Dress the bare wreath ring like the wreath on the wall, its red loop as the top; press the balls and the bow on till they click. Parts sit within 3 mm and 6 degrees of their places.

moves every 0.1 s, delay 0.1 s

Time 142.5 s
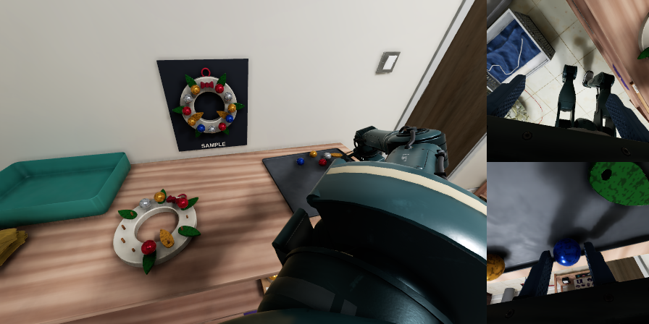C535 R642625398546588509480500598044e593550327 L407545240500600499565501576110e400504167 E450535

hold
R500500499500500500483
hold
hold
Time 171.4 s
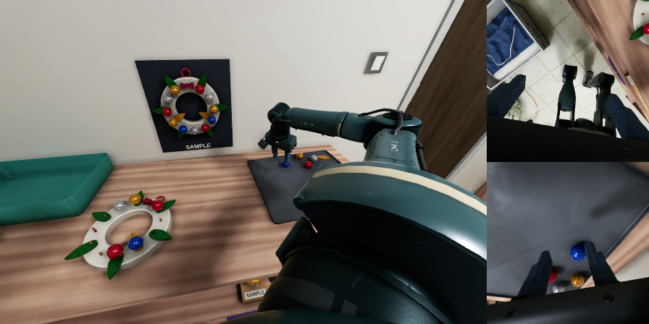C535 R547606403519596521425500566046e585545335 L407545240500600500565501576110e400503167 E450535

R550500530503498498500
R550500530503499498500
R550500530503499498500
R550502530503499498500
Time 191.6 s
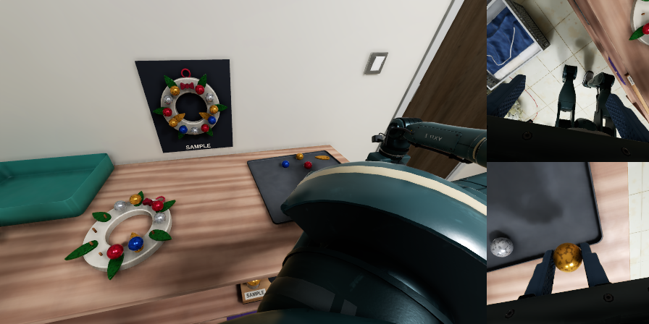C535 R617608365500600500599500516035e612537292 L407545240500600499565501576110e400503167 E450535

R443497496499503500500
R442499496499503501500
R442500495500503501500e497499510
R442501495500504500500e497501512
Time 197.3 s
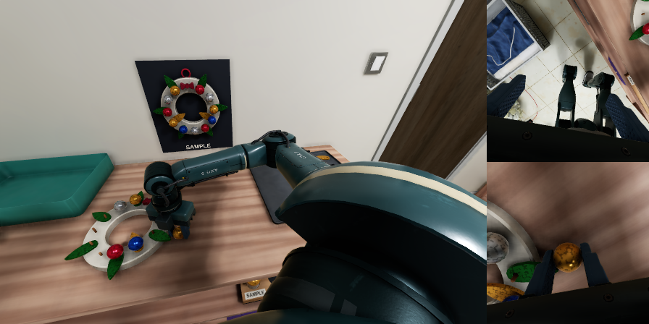C535 R457621325500600500598500481035e528562349 L407545240500600499565501576110e400503167 E450535

R483478499
R469480498
R462482497
R464484497
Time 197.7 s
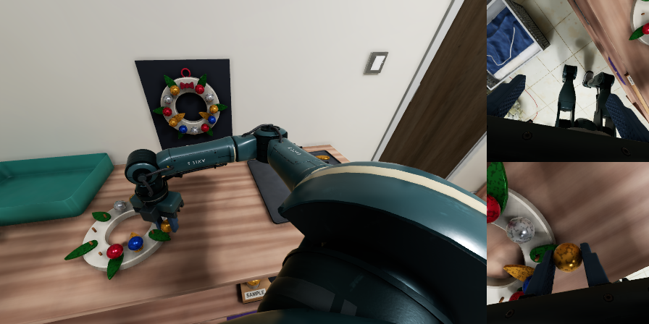C535 R451613325500600500598500481035e521558349 L407544240500600499565501576110e400503167 E450535

R472487498
R480491498
R489495499
hold
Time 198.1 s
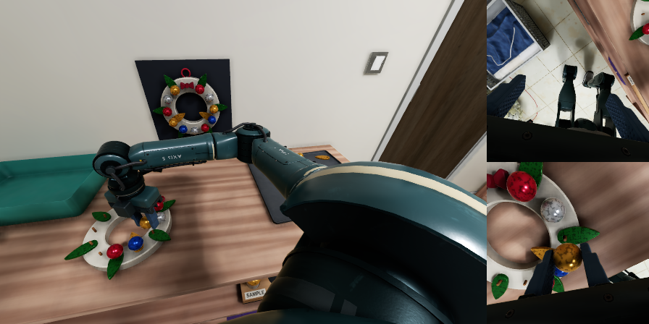C535 R439608324500600500598500481035e510556346 L407544240500600499565501576110e400503167 E450535

hold
hold
hold
R501510502
R501518504
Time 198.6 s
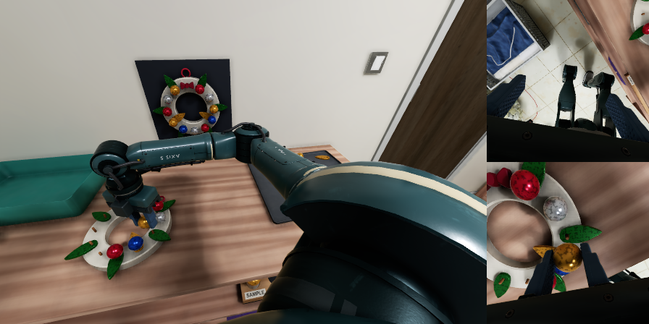C535 R438608324500600500598500481035e509556345 L407544240500600499565501576110e400503167 E450535

R501519504
R500514502
R500511500
R500508500
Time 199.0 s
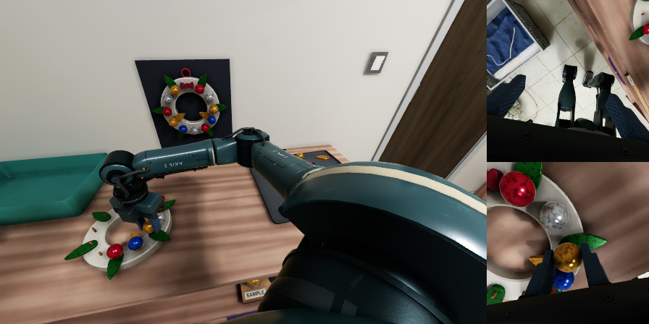C535 R438615325500600500598500481035e510559345 L407544240500600499565501576110e400503167 E450535

R500508500
R500509500
R500506500
hold
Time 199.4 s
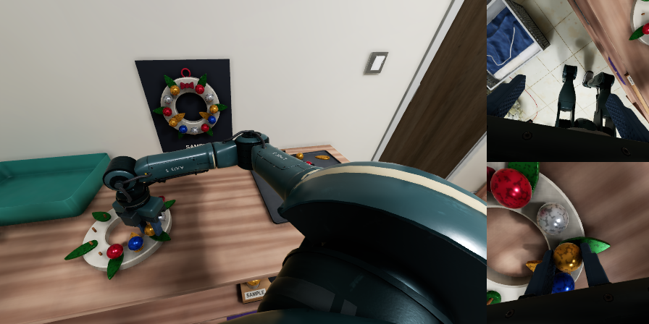C535 R438618325500600500598500481035e510561345 L407544240500600499565501576110e400503167 E450535

hold
hold
R500500500500500500510
R500500500500500500508
hold
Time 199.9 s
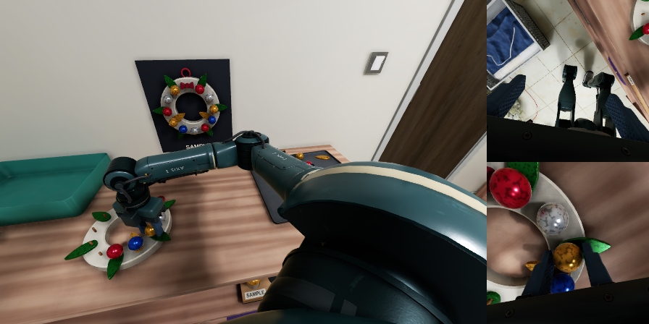C535 R438618325500600500598500481043e510561345 L407544240500600499565501576110e400503167 E450535

hold
R500497500
R500484500
R500472500
R500478500
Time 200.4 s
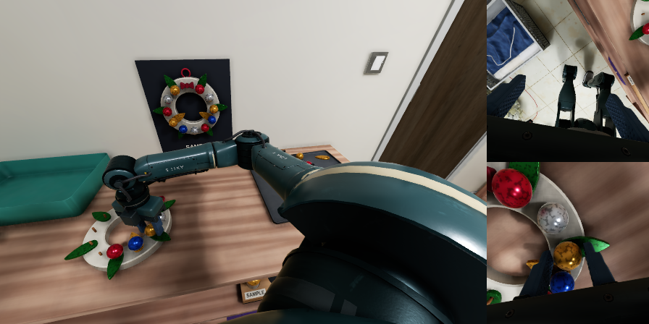C535 R438616325500600500598500481043e510560345 L407544240500600499565501576110e400503167 E450535

hold
R500499500
R500500500500500500460
R500500499500500500460
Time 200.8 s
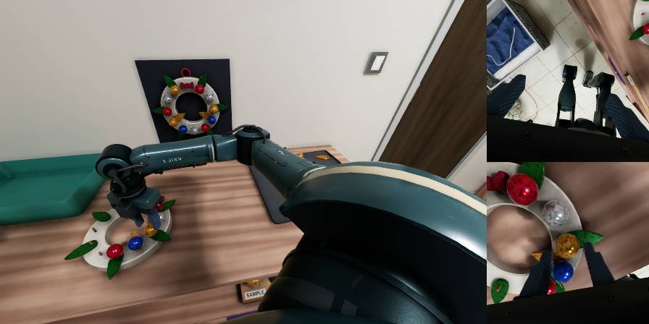C535 R438610325500600500598500481043e510557345 L407544240500600499565501576110e400503167 E450535

R500500500500500500460
R500500500500499500467
hold
hold
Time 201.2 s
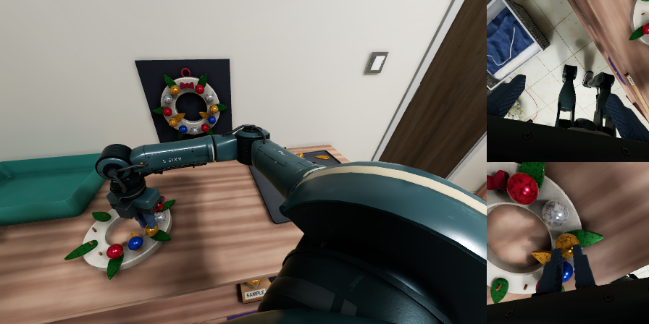C535 R438610325500600500598500482011e510557345 L407544240500600499565501576110e400503167 E450535

hold
hold
hold
R500503500
R500505500
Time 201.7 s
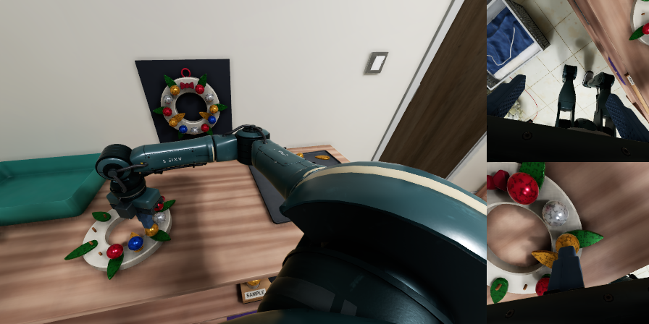C535 R438610325500600500598500482000e510557345 L407544240500600499565501576110e400503167 E450535

R500508500
R500510500
R500514500
R501517500
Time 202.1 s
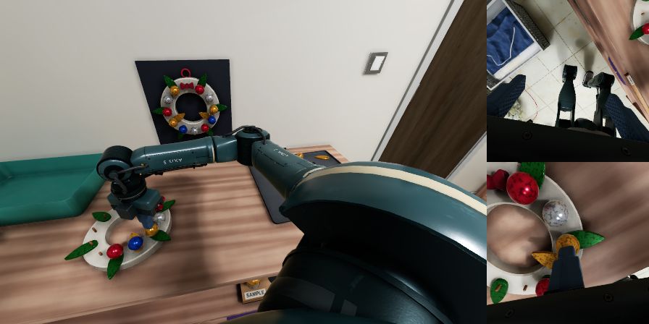C535 R438611325499600501598501482000e509558346 L407544240500600500565501576110e400503167 E450535

R501517500
hold
hold
R501506500
R501497500
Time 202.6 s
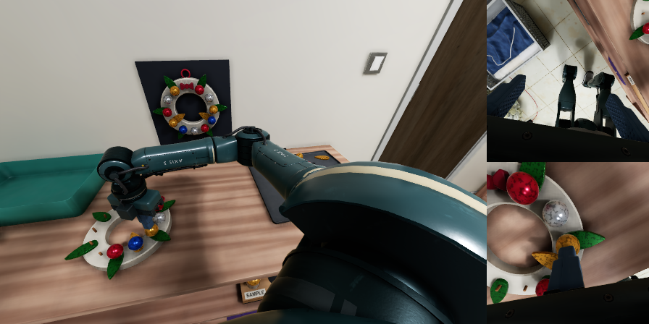C535 R437611325499600501598501482000e509558346 L407545240500600500565501576110e400503167 E450535

R500495500
R501494500
R505492502
R510489505
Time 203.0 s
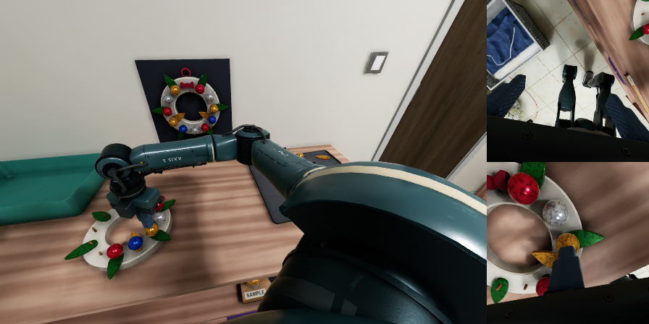C535 R438610325500600500598500482000e510557346 L407544240500600500565501576110e400503167 E450535

R523491511499499500500
R536496516499498500540
R545500520500496500540
R549501522500494500540
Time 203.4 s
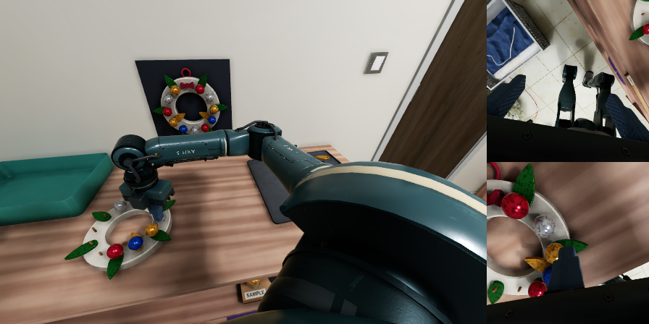C535 R447606329500600500599500484001e519556349 L407544240500600500565501576110e400503167 E450535

R550500522500494499536
R551500521500494499500
R550500519500494500500e554490497
R551500519500494500500
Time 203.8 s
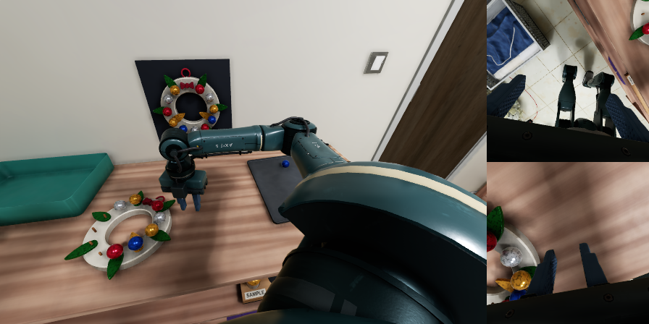C535 R468606338500600500600500492037e542554351 L407544240500600500565501576110e400503167 E450535

R551500518500494500500
R552501517500494499500
R552501516500495499500
R552500515500495500500
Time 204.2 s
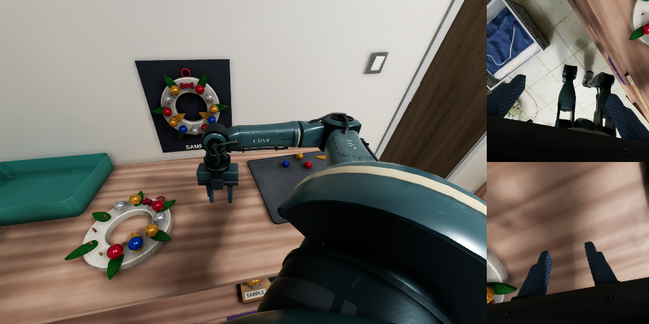C535 R490607345500600500600500501046e565550346 L407545240500600499565501576110e400503167 E450535

R553500513500494500500
R553500511500494500500
R553500510500494500500
R554500509500494499500
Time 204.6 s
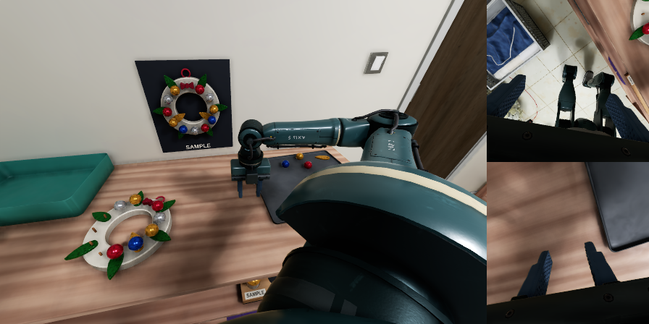C535 R512607351500600500600500509046e585544335 L407545240500600499565501576110e400503167 E450535

R554500508500494499500e533488464
R554500506500494500500
R554500505500494500500
R555501504500495500500
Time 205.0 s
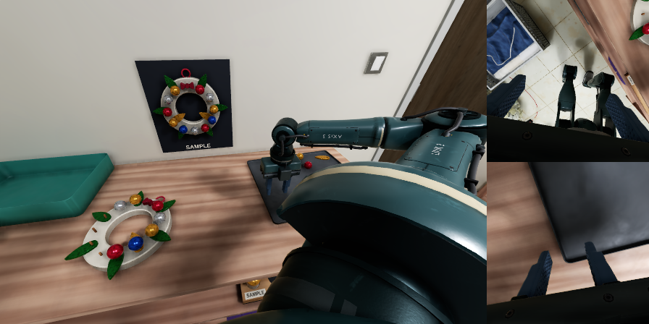C535 R535607354500600500598500518046e600538319 L407545240500600499565501576110e400503167 E450535

R555500503500495500500
R555501502500494499500e516494464
R554503501500494499500
R552506501500494500500
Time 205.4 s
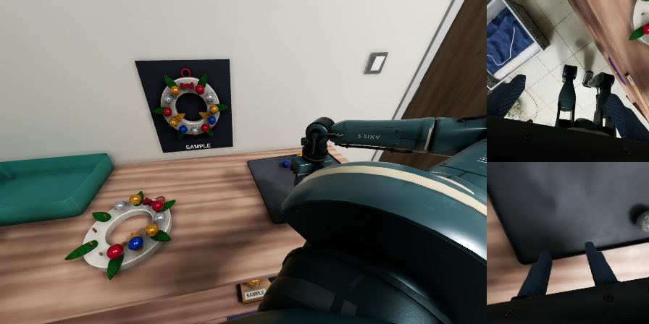C535 R558607355500600500597500526046e608533303 L407545240500600499565501576110e400503167 E450535

R546510500500494500500
R536515500500495500500
R521517500500496499500
R510515501500497499500
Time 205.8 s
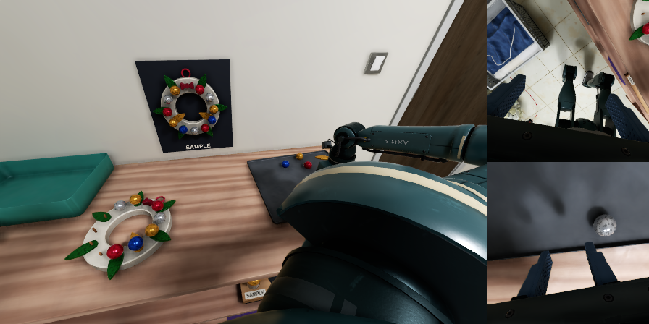C535 R577611355500600500594500533046e611532293 L407545240500600500565501576110e400503167 E450535

R503508500
Re501505499
hold
hold
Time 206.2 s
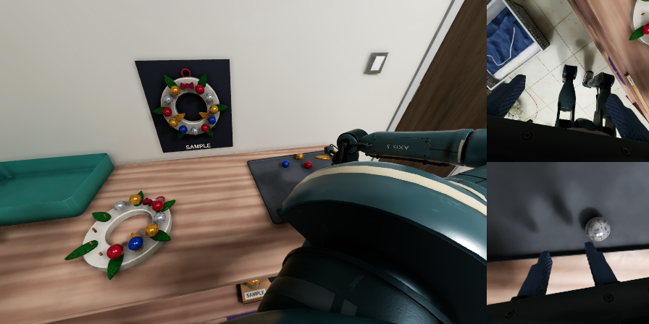C535 R580615355500600500593500536046e611533294 L407545240500600500565501576110e400503167 E450535

R512501509
R524501517
R526501518
R520500514
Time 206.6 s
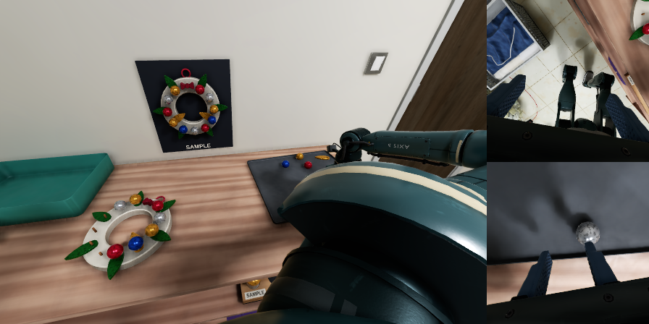C535 R584615359500600500593500536046e611534295 L407545240500600500565501576110e400503167 E450535

R512499508
hold
hold
hold
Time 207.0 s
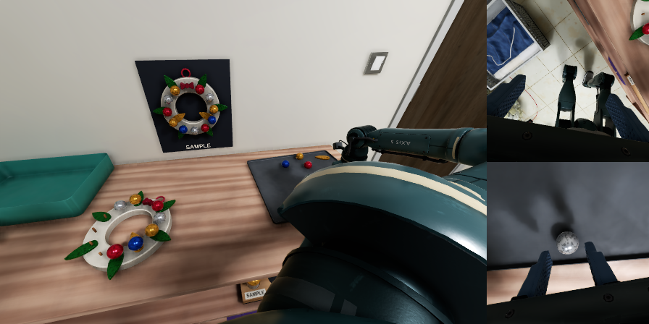C535 R590615363500600500593500536046e611534296 L407545240500600500565501576110e400503167 E450535

R500515500
R500529499e499509507
R499529500
R500520500
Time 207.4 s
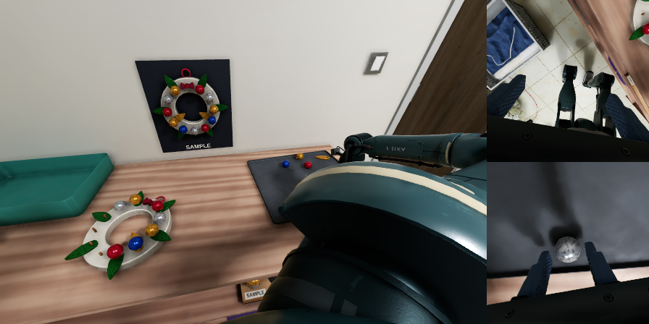C535 R590623362500600500593500536046e610536298 L407545240500600499565501576110e400503167 E450535

R500510500
R500503500
hold
R500500499500500500480
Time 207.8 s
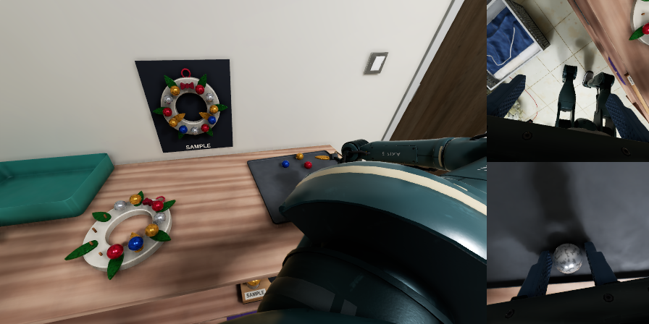C535 R590626363500600500593500536046e610537299 L407545240500600499565501576110e400503167 E450535

hold
hold
hold
hold
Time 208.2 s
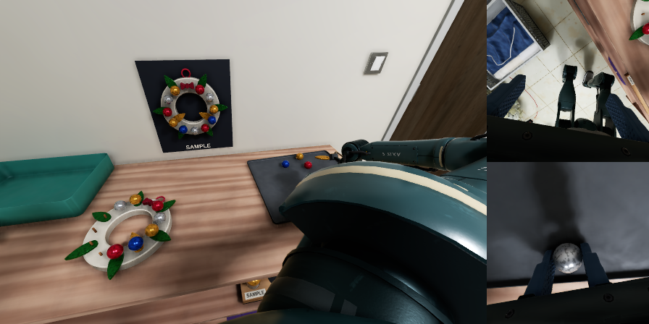C535 R590626362500600500593500536035e610537299 L407545240500600499565501576110e400503167 E450535

hold
R500489500
R500478500
R497469500
R491466499500498500500e502495491
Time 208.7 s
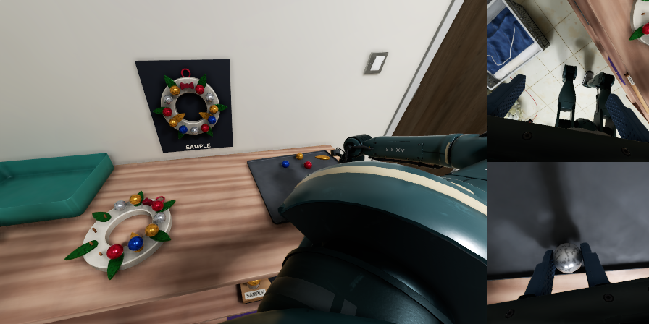C535 R590620362500600500593500536035e610536298 L407545240500600499565501576110e400503167 E450535

R478467497500497500500
R464472496500497501500
R453482495500497500500
R447491494500497500500
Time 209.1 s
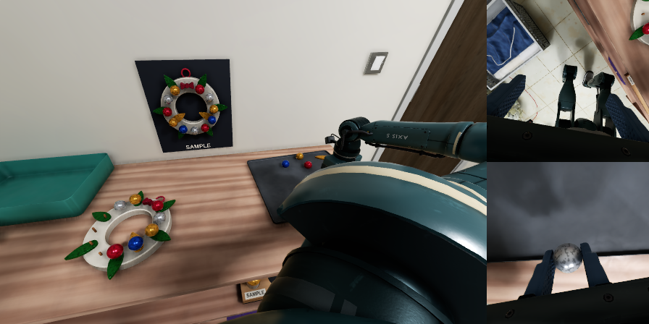C535 R579607361500600500592500539035e610533296 L407545240500600499565501576110e400503167 E450535

R444497493499497500500e493506523
R443499492499497501500
R443500492500497501500
R444500491500497500500
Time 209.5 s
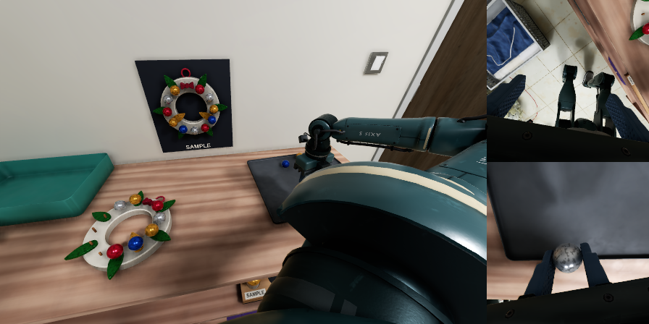C535 R555606358500600500590500543035e607534305 L407544240500600499565501576110e400503167 E450535

R444500491500497500500
R444500491500497500500
R445500490500497500500
R444500489500497501500
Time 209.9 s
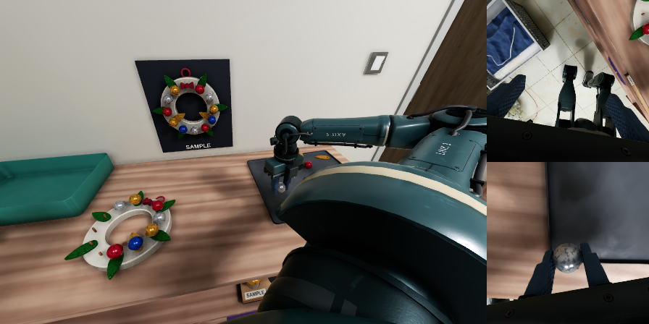C535 R532606354501600500588499547035e599537320 L407545240500600499565501576110e400503167 E450535

R445500488500497501500
R445500487500497500500
R445500486500497500500
R445500486500497500500
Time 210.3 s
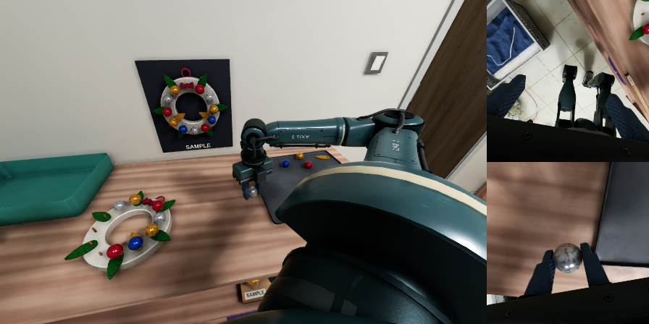C535 R508606349501600500586499551035e584544335 L407545240500600499565501576110e400503167 E450535

R445500484500497500500e448513527
R446500483500497500500
R446500483500497501500
R447500482500497501500
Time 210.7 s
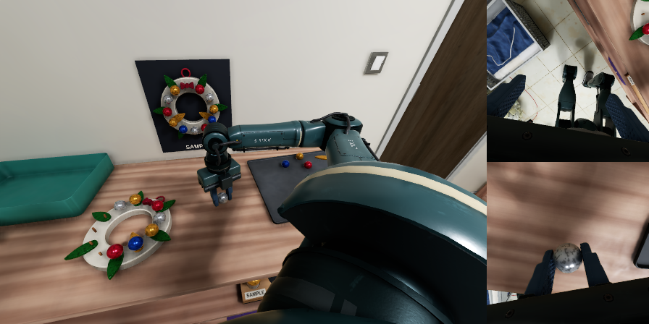C535 R486606342501600500584499555035e562550347 L407545240500600499565501576110e400503167 E450535

R447500481500497500500
R447500480500497500500
R447500479500497501500
R448499479500497501500
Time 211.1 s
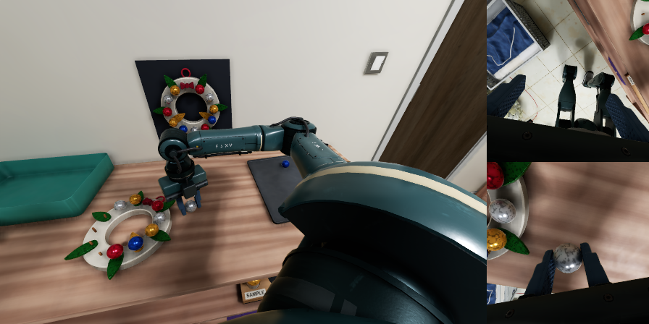C535 R463606334501600500581499558035e538555351 L407545240500600499565501576110e400503167 E450535

R448500478500497500500
R448500478500497500500e446499488
R448500477500497501500
R449499477500497501500
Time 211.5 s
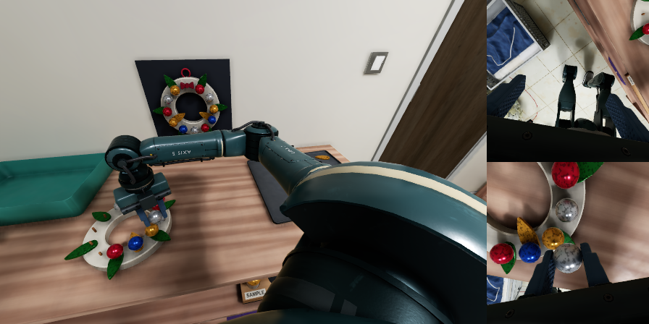C535 R441606325501600500579499562035e515556347 L407545240500600499565501576110e400503167 E450535

R449500476500497501500
R450501477501497501500
R454502478501497501500
R461503481
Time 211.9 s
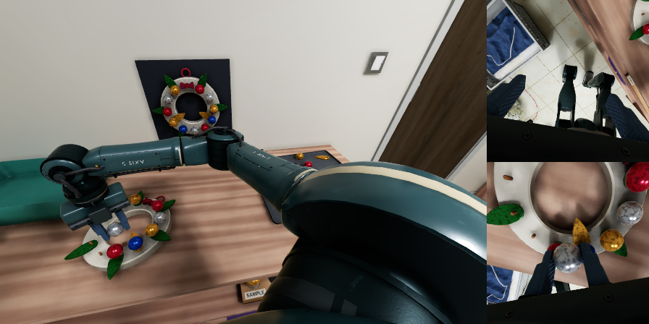C535 R420606315500600500576500565035e493555337 L407544240500600499565501576110e400503167 E450535

R471504487500498501500
R481505492
R490503496
R497501498500500500500
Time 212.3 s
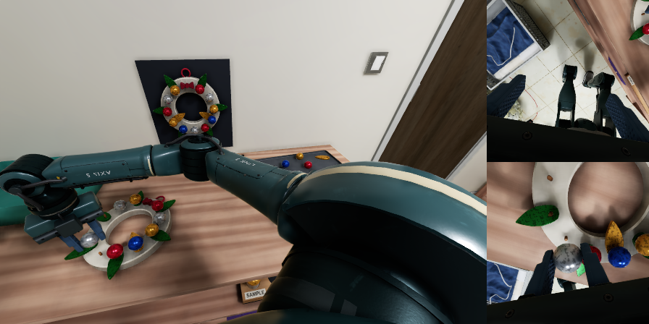C535 R409608310500600500575500567035e482555328 L407544240500600499565501576110e400503167 E450535

R500500500
hold
R500502500
R500513500
R501524500
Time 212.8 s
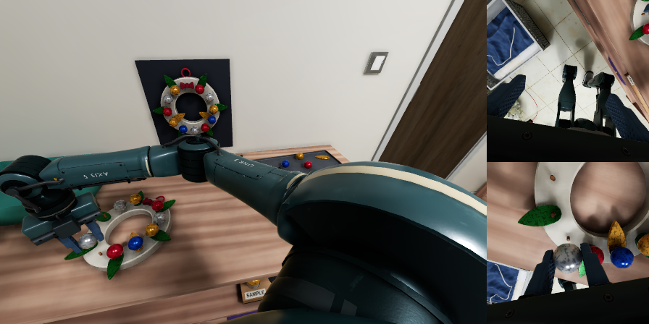C535 R408608310500600500575500567035e481555327 L407544240500600499565501576110e400503167 E450535

R501524500
R500517501
R500511500
R500508500
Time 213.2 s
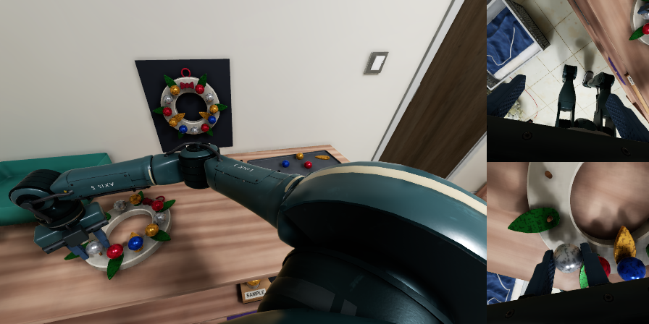C535 R408617310500600500575500567035e481559326 L407544240500600499565501576110e400503167 E450535

R500508500
R500509500
hold
R500502500
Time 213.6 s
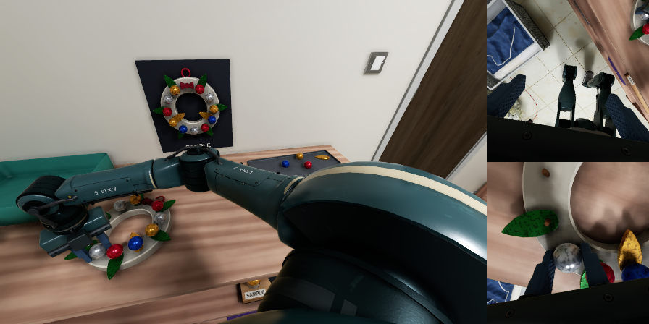C535 R408620310500600500575500567035e481561326 L407544240500600499565501576110e400503167 E450535

hold
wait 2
R500500500500500500510
R500500500500500500508
hold
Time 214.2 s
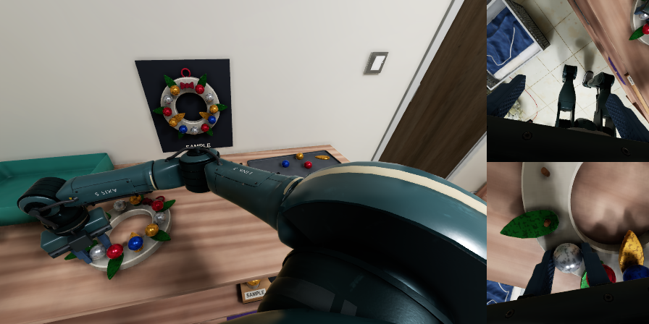C535 R408621310500600500575500567041e481561326 L407544240500600499565501576110e400503167 E450535

hold
R500497500
R500484500
R501471500
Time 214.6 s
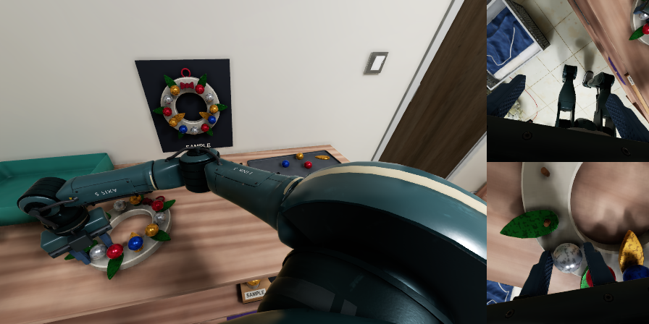C535 R408620310500600500575500567043e481561326 L407544240500600499565501576110e400503167 E450535

R501476500
hold
hold
R499500500500500500460
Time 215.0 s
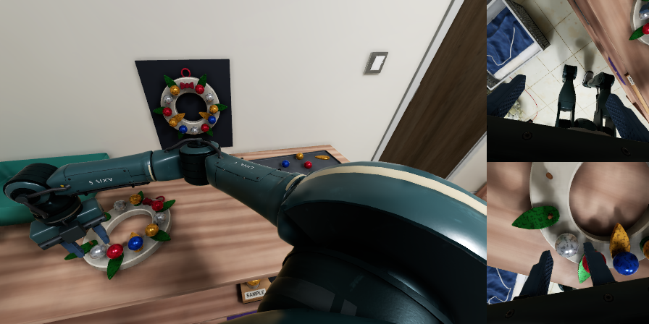C535 R409612310500600500575500567043e481557327 L407544240500600499565501576110e400503167 E450535

R500500500500500500460
R500500500500500500460
hold
hold
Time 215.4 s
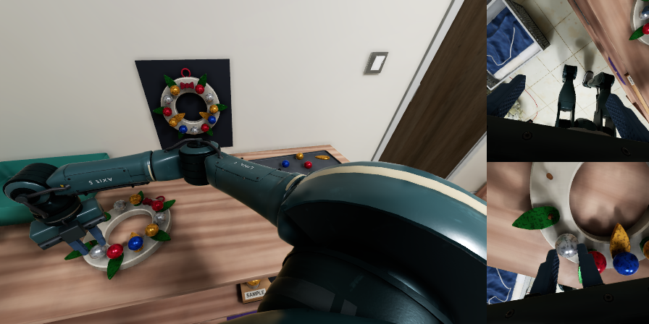C535 R409612310500600500575500566022e481557327 L407544240500600499565501576110e400503167 E450535

hold
hold
hold
hold
